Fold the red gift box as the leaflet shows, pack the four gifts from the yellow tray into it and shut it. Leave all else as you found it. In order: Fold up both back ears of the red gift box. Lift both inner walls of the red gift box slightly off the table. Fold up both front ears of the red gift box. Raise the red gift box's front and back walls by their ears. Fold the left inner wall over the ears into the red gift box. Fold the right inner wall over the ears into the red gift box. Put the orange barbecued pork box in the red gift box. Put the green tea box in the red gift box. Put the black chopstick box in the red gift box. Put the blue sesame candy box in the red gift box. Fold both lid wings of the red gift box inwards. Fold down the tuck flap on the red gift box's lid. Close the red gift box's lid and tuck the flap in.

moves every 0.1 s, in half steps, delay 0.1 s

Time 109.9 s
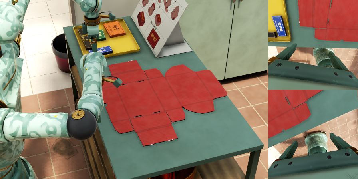C539 R459777563499600500510500400110e456726491 L452766655500600501510501400110e389690684

hold
R497494499e497486499 L497494499e498488494
R497480499e490460499 L497480499e496464483
R497462499e481434501 L497462499e494444477
R497450499501500497500e477422501 L496450498501500497500e492434477
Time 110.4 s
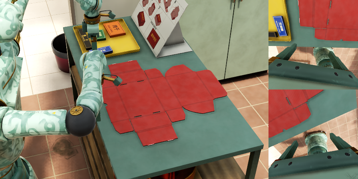C539 R459775563499600500510500400110e455722491 L452763655500600501510501400110e388687683

R497442499e475420502 L496442501e492434477
R497446499e477428501 L498446501e494440480
R497452499e479436502 L500452500e496448483
R500460500e482448502 L500462500e499456488
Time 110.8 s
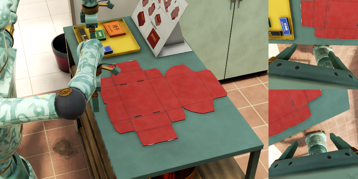C539 R459763563500600500510500400110e450706491 L451751655501600501510501400110e387674678

R500460500e483450504 L500462500e501458490
R500460500e483450504 L500460500e501456490
R499458498e482446505 L500458500500500500500e501454490
R500462500501500502500e483446504 L499462498e503456491
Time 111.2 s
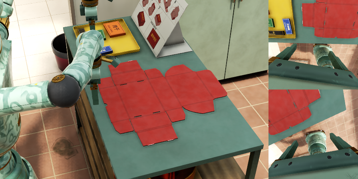C539 R459755563500600500510500400110e446695492 L452743655501600501510501400110e386664675

R500474500e487456506 L500474500e506464494
Re492474503 L500490500500500500500
R502500499
hold
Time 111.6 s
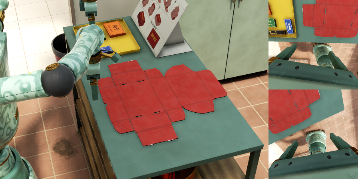C539 R459751563499600500510500400110e443686493 L452739655501600501510501400110e387657674

L500496500500500500500
hold
hold
R497498502
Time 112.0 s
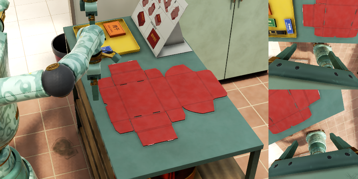C539 R459751563499600500510500400110e443686493 L452739655501600501510501400110e387657674

R494500506502502503500
R487500513507506507500
R482500519513508513500e502508496
R476500526518512517500e501506490
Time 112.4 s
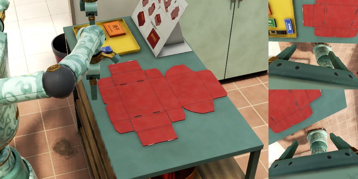C539 R458751565496600504507504400110e444687493 L452739655501600501510501400110e387657674

R471498532522516519500e501510487
R465492540526520524500e503518486
R462486547529524529500e503520486
R461480553532530537500e502522482 L500500500
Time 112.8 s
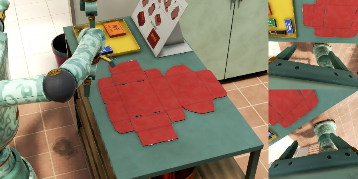C539 R451750573482596521492520402110e444689491 L452739655501600501510501400110e387657674

R461470557535534542500e503528483
R466458561536540546500e503532479
R472444562537546552500e501530476
R482432563538550561500e499530474
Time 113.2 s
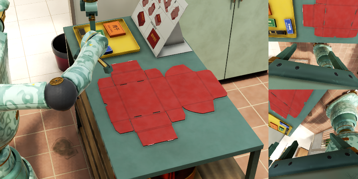C539 R444743585465579550459535416110e445694488 L452739655501600501510501400110e387657674

R497420560540554567500e499534474
R517412554537558574500e498538472
R538406542536562582500e496540469
R560406529536564589500e494542470
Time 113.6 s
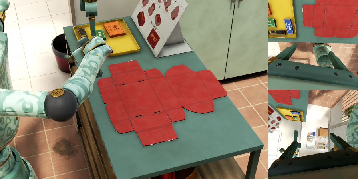C539 R445726597462542582416521450110e445700483 L452739655501600501510501400110e387657674

R584412514533564596500e494544473
R606426497533564603500e492544469
R624448477532566609500e490544471
R635474461529564613500
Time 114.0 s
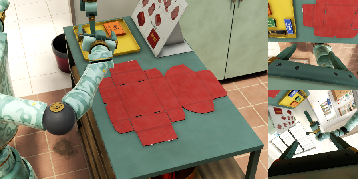C539 R464709599491503600409460493110e443708478 L452739655501600501510501400110e387657674

R638502444526562615500
R634534427526562618500
R622562416524560619500
R602590408524558619500e481542472
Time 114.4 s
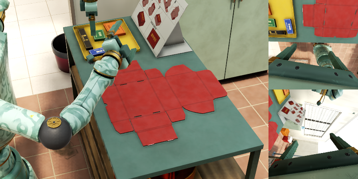C539 R492712587538497593471405509110e440715471 L452739655501600501510501400110e387657674

R578612405521558618500e479544473
R549632405518554618500e479540473
R521638409514554615500e482528476
R500638421513554614500
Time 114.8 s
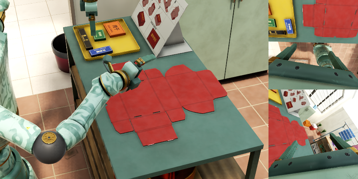C539 R506737567561530573554416489110e436723465 L452739655501600501510501400110e387657674

R489626437509556607500
R483610449506558595500e511486512
R476594453501558584500e513478516
R472580451498558576500e514480517
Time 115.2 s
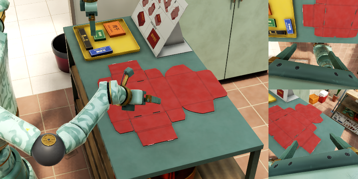C539 R504762554550568553585473454110e436724464 L452739655501600501510501400110e387657674

R468566452492558568500e512484518
R463556452489556560500e511482517
R463544455489552553500
R464534457488548547500
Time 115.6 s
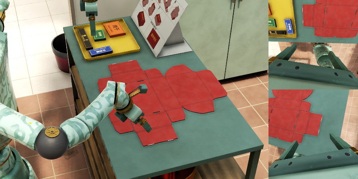C539 R496776544530590532563507422110e438721467 L452739655501600501510501400110e387657674

R466526460488546539500
R469520465486542533500
R472514468487536531500
R475508473488530525500
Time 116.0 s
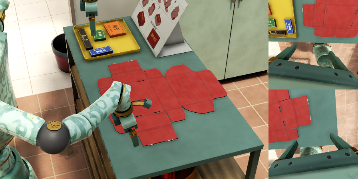C539 R490781536512598517532512406110e439717469 L452739655501600501510501400110e388657674

R480506477491526518500
R485504481490520514500
R488502486492514510500e503500505
R492500491496510508500
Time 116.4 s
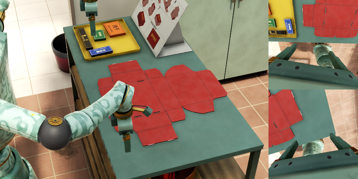C539 R486782532501600509513508401110e440715471 L452739655501600501510501400110e388657674

hold
hold
hold
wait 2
L498498501
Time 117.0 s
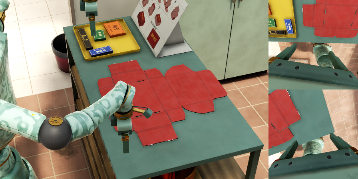C539 R485783531499600507510508401110e441715471 L452739655501600501510501400110e387657674

L497494507499498498500
L496486515498496497500
L491480523494496494500
L488476529493494493500
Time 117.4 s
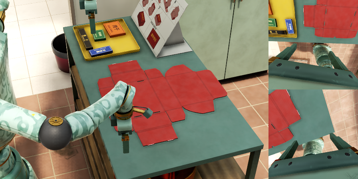C539 R485783531499600508510508401110e441715471 L452737658502600499512499401110e386657675

L486474536492494491500
L481472539491494489500e443524540
L479472540487494487500e436536548
L476476540483494485500e434546549
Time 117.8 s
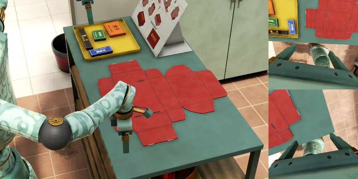C539 R485783531499600508510508401110e441715471 L448732665510599492515491402110e376660682

L474480537480496484500e433556547
L475484531478498486500e437572547
L480490521477502484500
L484496508473506482500
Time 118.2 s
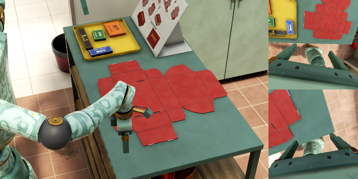C539 R485783531499600508510508401110e440715471 L443728673521595477516474405110e361673693

L491500494472512480500e468612536
L500502478473518477500e486622529
L512502461472522476500e509624521
L522498442473528474500e532622508
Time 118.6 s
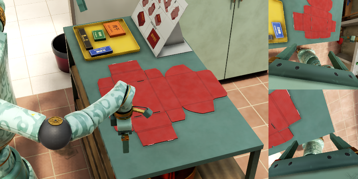C539 R485782531499600507510508401110e440715471 L442728670532584456500453412110e354696700

L534508425471526481500e555622497
L545540410466514499500e575608486
L554582408463498524500e573584480
L550610416468486543500e568562476
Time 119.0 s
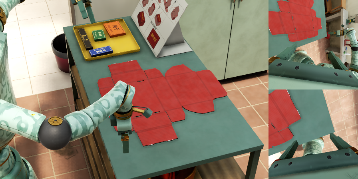C539 R485783531499600507510507401110e440715471 L450734654530569434485435426110e365720700

L540618423479482548500e560546474
L530618422488482547500e559538473
L523616420496486544500e559530473
L516614420503490541500e559524470
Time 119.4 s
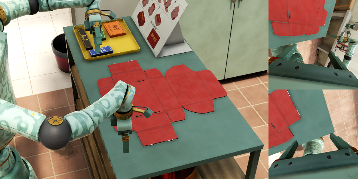C539 R485782531499600507510507401110e440715471 L459758637514566427517425436110e379732694

L511602426511494534500e563516468
L511584433519500526500e568504464
L516566444531510513500e574490460
L523546456538516503500e579476457
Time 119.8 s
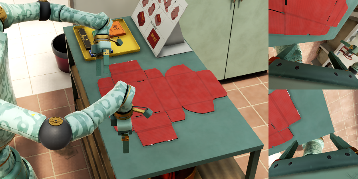C539 R485782531499600507510507401110e441715471 L462778621499575434533438429110e394735687

L528530469542520498500e575466455
L531518484544518494500e568460457
L533508495542516491500e559456458
L533502502539514491500e548456463
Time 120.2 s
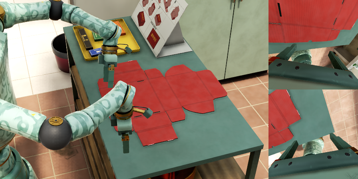C539 R485783531499600507510507401110e440715471 L468784615493591460521462410110e410729677

L532496508535512488500e541456468
L528494510531508489500e532464472
L525492512526506492500e525470476
L519490511520504494500e518476481
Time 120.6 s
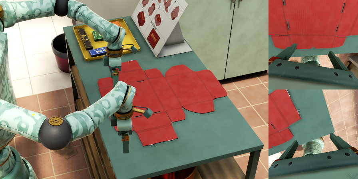C539 R485783531499600507510508401110e440715471 L475784617498599484512484402110e419720670

L513492508513504494500e513484487
L507494503507502496500
L501498502
hold
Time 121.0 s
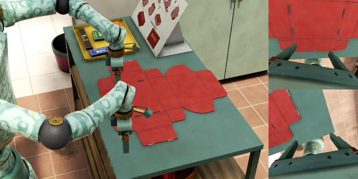C539 R485783531499600507510508401110e440715471 L478783618501600492510492401110e421717667

hold
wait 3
L497498499
hold
hold
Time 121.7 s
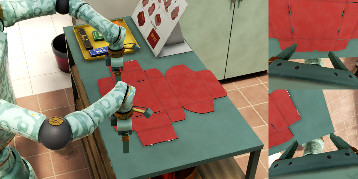C539 R485783531499600507510508401110e440715471 L478782618501600492510492401110e421717667

hold
B501500500
B503501502
B505502503
B507502505
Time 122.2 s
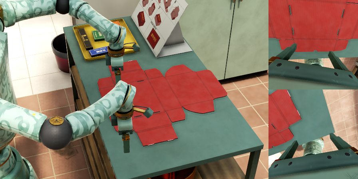C539 R486782532499600508510508401110e441715472 L478782619501600492510492401110e422717667

B510503506
B512504507
B514505509
B516505510
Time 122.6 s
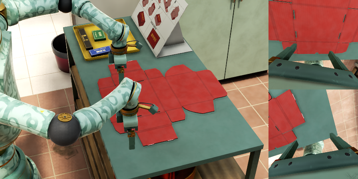C539 R491783536499600508512508401110e446715475 L481782623501600492512492401110e424717670

B518506511
B520507512
B521507513
B522507513
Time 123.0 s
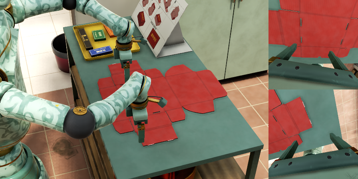C539 R499783544499600507515508401110e456715482 L486782631501600492515492401110e427717676

B522507514
B523508514
B523508515
B524508515
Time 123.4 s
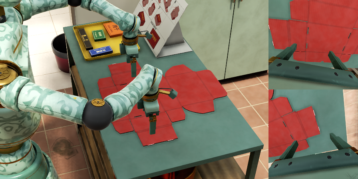C539 R509782555498600507519508402110e468715490 L493782641502600492519492402110e431717683

B523507514
B523507513
B522507513
B521507513
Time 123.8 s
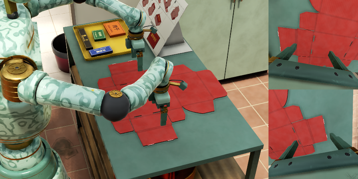C539 R518783566498600507523508403110e481715500 L499782651502600493523492403110e436717691

B519507512
B518506511
B516505510
B514505509
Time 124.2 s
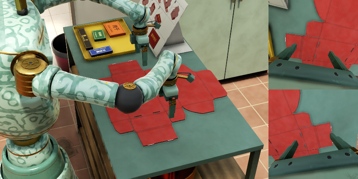C539 R526782576498600507527507404110e491715508 L503782660502600493527492404110e439717698

B512504508
B510503506
B508502505
B505502503
